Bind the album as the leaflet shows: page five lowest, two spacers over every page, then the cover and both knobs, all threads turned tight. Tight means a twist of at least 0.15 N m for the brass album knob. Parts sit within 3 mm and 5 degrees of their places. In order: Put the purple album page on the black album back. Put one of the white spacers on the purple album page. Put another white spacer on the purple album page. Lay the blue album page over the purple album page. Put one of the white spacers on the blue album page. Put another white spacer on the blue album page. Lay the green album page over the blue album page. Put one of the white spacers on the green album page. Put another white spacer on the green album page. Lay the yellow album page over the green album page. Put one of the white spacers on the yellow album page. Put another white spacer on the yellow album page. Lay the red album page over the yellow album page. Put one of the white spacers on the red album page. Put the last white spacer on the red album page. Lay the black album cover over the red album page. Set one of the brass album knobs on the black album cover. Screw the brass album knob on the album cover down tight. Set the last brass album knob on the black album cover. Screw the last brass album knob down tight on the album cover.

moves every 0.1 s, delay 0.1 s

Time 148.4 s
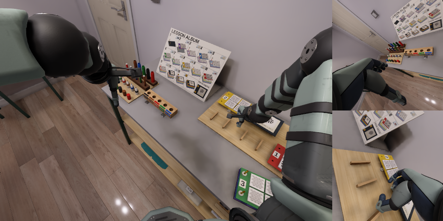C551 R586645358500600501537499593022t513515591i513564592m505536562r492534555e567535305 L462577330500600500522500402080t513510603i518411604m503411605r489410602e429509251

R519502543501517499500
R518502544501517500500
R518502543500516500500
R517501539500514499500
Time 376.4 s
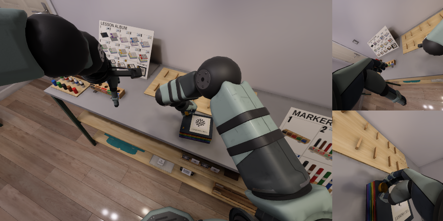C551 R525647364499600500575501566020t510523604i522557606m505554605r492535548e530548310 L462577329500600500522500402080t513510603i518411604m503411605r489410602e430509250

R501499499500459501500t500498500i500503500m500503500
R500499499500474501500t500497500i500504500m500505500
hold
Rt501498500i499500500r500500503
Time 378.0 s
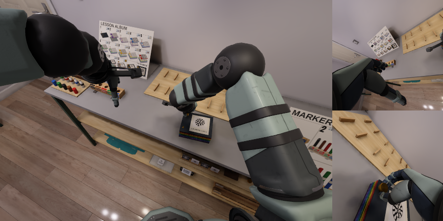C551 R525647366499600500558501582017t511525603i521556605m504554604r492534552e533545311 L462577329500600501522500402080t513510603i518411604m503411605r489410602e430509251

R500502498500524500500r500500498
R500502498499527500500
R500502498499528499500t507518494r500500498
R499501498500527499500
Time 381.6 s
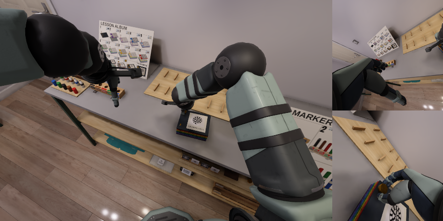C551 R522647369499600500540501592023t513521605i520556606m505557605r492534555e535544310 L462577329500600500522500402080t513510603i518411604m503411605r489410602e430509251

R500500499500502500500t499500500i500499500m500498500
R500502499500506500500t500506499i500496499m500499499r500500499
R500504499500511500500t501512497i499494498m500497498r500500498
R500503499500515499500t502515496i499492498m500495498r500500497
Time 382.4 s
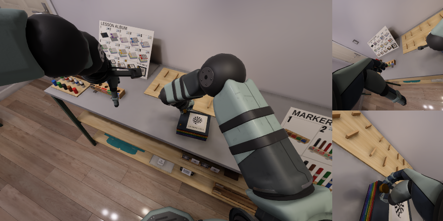C551 R522648370499600500575501566017t509524604i520554605m505554604r492534551e527552311 L462577329500600500522500402080t513510603i518411604m503411605r489410602e430509251

R500500499500526499500t508518494i498490497r500500498
R500500499500516500500t509518494i498489496r500500498
hold
R500500499500501500500
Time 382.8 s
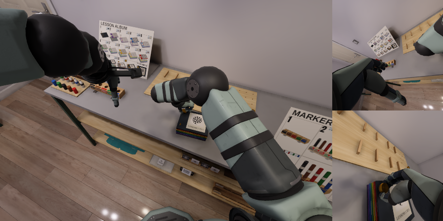C551 R522648369499600500589501545017t509525603i521555605m504553604r492534549e523557311 L462577329500600500522500402080t513510603i518411604m503411605r489410602e430509251

Rt509517494i498488496m500495498r500501499
hold
Rt507513496i498490497m500496498
R500499500t502504499i499497499m500499499
R500497500t499500500i499500500m500501500r500499501
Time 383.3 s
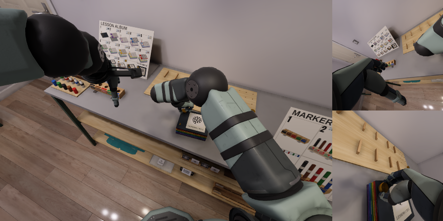C551 R522648369499600500589501545018t510524603i521556605m504553604r492535548e522558311 L462577329500600500522500402080t513510603i518411604m503411605r489410602e430509251

Rt499500500i500501500
Rt501500500m500501500
Rt501499500i500501500
Rt501497500i500503500m500503500
Rt502494500i500505500m500506500r500500502
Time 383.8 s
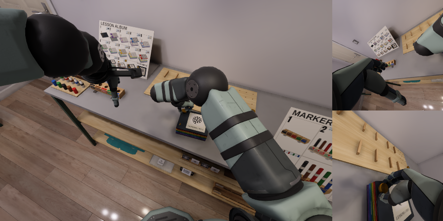C551 R522647369499600500589501545023t510522604i521558605m504556604r492534549e522557311 L462577329500600500522500402080t513510603i518411604m503411605r489410602e430509251

Ri499504500m500506501r500500504
R501498498t502498501i499500500m501502501r500500504
R501487498t501497501i499502500m501504501r500500504
R504475499t501495501i500505500m501505501
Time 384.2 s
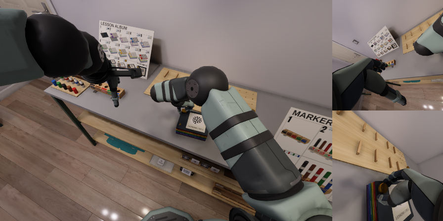C552 R522645369499600500589501545032t512517604i520561605m505561605r492533554e523556310 L462577329500600500522500402080t513510603i518411604m503411605r489410602e430509250

R519479501m500505500
R537489502500499500500
R549498503500498500500
R554504504500497500500
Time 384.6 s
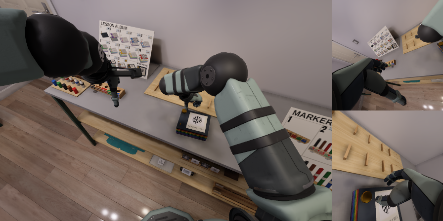C551 R536639371499600500589501546041t512513605i520566605m505566605r492533555e533548312 L462577329500600500522500402080t513510603i518411604m503411605r489410602e430509251

R554506504500497500500
R553505504500498500500
R552504504501498500500
R552505503501497500500
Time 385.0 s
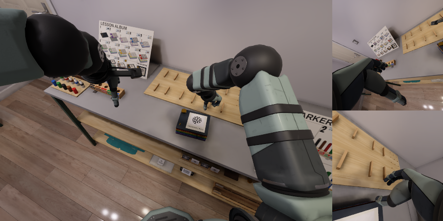C551 R559642373499600500587501550041t512513605i520566605m505566605r492533555e548546313 L462577329500600500522500402080t513510603i518411604m503411605r489410602e429509250

R553505503500497500500
R553505504500497500500
R553505504501497500500
R552505503
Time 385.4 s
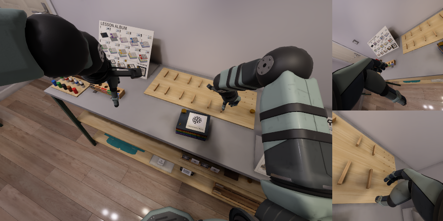C551 R583645376499600500584501554041t512513605i520566605m505566605r492533555e563548313 L462577329500600500522500402080t513510603i518411604m503411605r489410602e429509250

R552504503501498499500
R552504504500497499500
R549504504500498500500
R544503503501498500500
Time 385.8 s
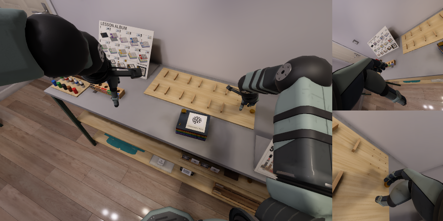C551 R606647378499600500582500557041t512513605i520566605m505566605r492533555e574553312 L462577329500600500522500402080t513510603i518411604m503411605r489410602e429509251

R535503501
R526501501
R514500500500499500500
hold
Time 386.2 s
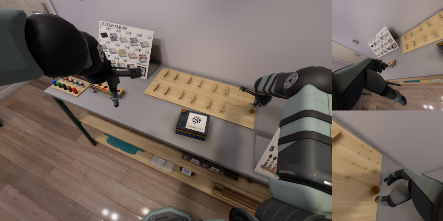C551 R618649379499600501581500558041t512513605i520566605m505566605r492533555e580557311 L462577329500600500522500402080t513510603i518411604m503411605r489410602e429509250

hold
hold
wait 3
R498498500
hold
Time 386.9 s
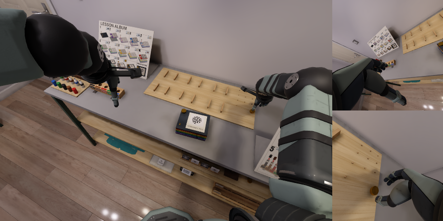C551 R618649379500600501581500559041t512513605i520566605m505566605r492533555e580557311 L462577329500600500522500402080t513510603i518411604m503411605r489410602e429509251

hold
R499499498
hold
R499503499
R499512499501501499500
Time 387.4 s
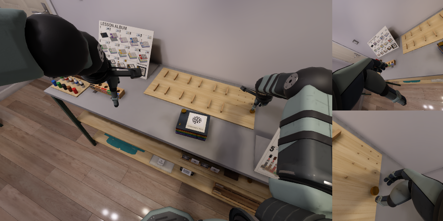C551 R618649379500600501581500559041t512513605i520566605m505566605r492533555e579558311 L462577329500600500522500402080t513510603i518411604m503411605r489410602e429509251

R499518499
R500517500
R500513499
R500509498
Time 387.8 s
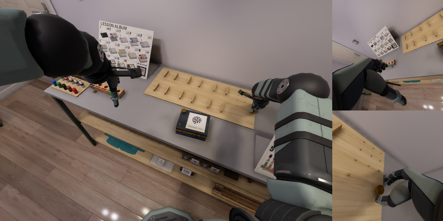C552 R618656380500600501582499558041t512513605i520566605m505566605r492533555e579564313 L462577329500600500522500402080t513510603i518411604m503411605r489410602e429509250

R499505498
hold
hold
hold
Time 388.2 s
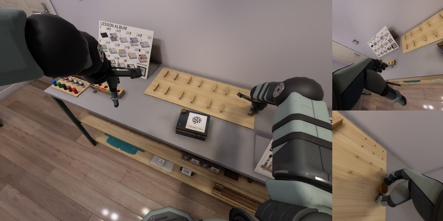C551 R618659380500600501582499558041t512513605i520566605m505566605r492533555e579566313 L462577329500600500522500402080t513510603i518411604m503411605r489410602e429509250

Rt500505500i500497500m500497500
Rt500507500i500493500m500494500
Rt500507500i500490500m500491500
Rt500506500i500494500m500495500
Rt500505500i500495500m500495500
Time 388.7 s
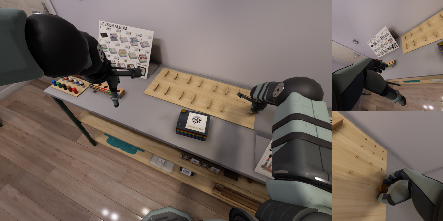C551 R618659380500600501582499558025t512520605i520558606m505558605r492533555e579566313 L462577329500600500522500402080t513510603i518411604m503411605r489410602e429509250

Rt500504499m500499500
Rt501508498i499496499m500497499r500501499
Rt501513496i499493498m500495498r500500497
hold
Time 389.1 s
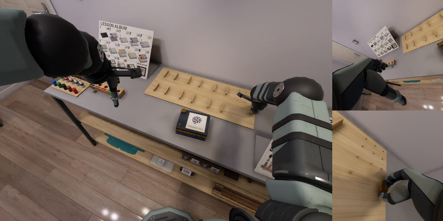C551 R618659380500600501582499558020t512524604i520556606m505556604r492534554e579566313 L462577329500600500522500402080t513510603i518411604m503411605r489410602e429509250

Rt502513496i499491497m500494498r500500498
Rt502512497r500500498
Rt502507498i499493498m500497499r500500498
Ri499494499r500500498
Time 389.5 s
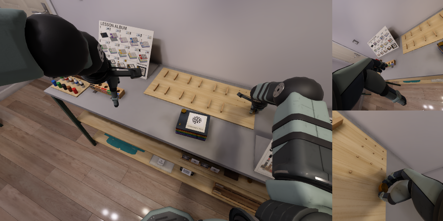C551 R618659380500600501582499558019t512524604i520556605m505555604r492534551e579566313 L462577329500600500522500402080t513510603i518411604m503411605r489410602e429509250

R499497499m500498500r500500498
R499493499t501508498i499495499r500500498
R499488499r500501498
R499483498t501507499
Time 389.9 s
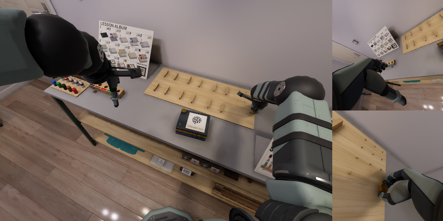C552 R618656380500600502582499558020t513523604i520556606m505555605r492534548e579564312 L462577329500600500522500402080t513510603i518411604m503411605r489410602e429509250

R496478497500498500500t501506499m500499499
R488475496500495500500i499495499r500501500
R477479493500491500500t501505499i499496499
R465486490500486499500m500499500r500500501e499475492
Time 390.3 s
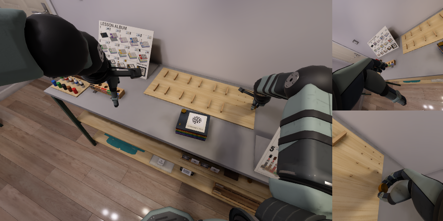C551 R613647378500600502577499564020t513523604i520556606m505555604r492535548e579553310 L462577329500600500522500402080t513510603i518411604m503411605r489410602e429509250

R458492488500483499500
R457495487500482500500
R459496488500482500500
R461495489500482500500
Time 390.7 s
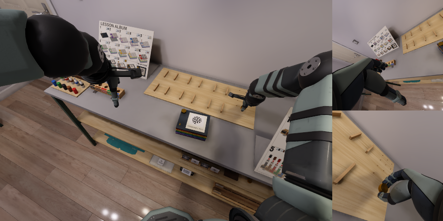C551 R595645373501600502557498582020t513523604i520556606m505556605r492535549e578544307 L462577329500600500522500402080t513510603i518411604m503411605r489410602e429509251

R462495489499483501500
R463496489499483501500
R464495490500482500500
R464495490500482500500
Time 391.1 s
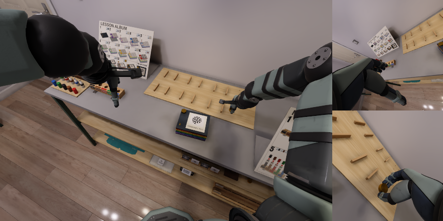C551 R578644369501600501532498595020t513523604i520556606m505556605r492535549e575538304 L462577329500600500522500402080t513510603i518411604m503411605r489410602e429509251

R464496489500482500500
R464496490500482500500
R465495490500482500500
R464495490500482500500
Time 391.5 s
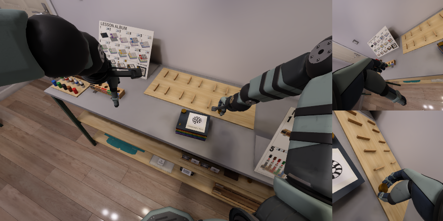C551 R563642365501600501505498600020t513523604i520556606m505556605r492535549e572535303 L462577329500600500522500402080t513510603i518411604m503411605r489410602e429509251

R464496489500482500500
R464496489500482500500t500506499
R463495490500483500500m500498499
R462495489499483501500
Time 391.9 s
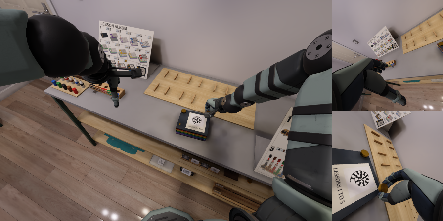C551 R547641360501600502478498597020t512523605i520556606m505555605r492535549e568533303 L462577329500600500522500402080t513510603i518411604m503411605r489410602e429509251

R461496488499482501500
R460498488500482500500
R460500489500483500500t501505499m500499500
R460501489500484500500
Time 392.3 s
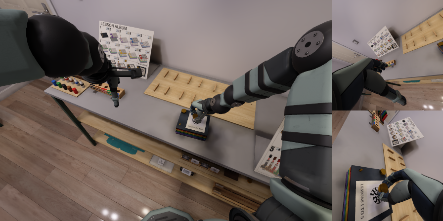C551 R529640355501600501452499588020t512523605i520556605m505555605r492535549e562532304 L462577329500600500522500402080t513510603i518411604m503411605r489410602e429509251

R465502490500486500500r500500501
R471502491500489500500t501504499
R481502494500493500500
R491501496
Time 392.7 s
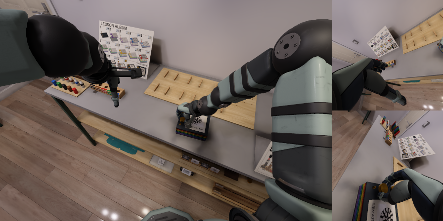C551 R516642352501600501438500578020t512522605i520556605m505555605r492535549e556533306 L462577329500600500522500402080t513510603i518411604m503411605r489410602e430509251

R498499498500499501500t501505499
R501499499t501506499
hold
R500501498t501507498i500495499m500498499r500500499
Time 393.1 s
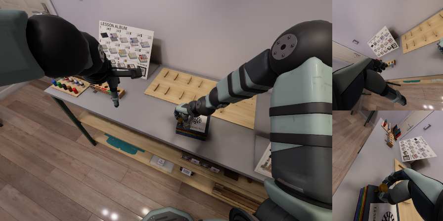C551 R516642352500600501437499578020t512523605i520556605m505555605r492535550e556533306 L462577329500600500522500402080t513510603i518411604m503411605r489410602e429509251

R499503497499500500500t501507499
R498505497t501506499
R499505498
R500504499t501505499i499496499m500499500
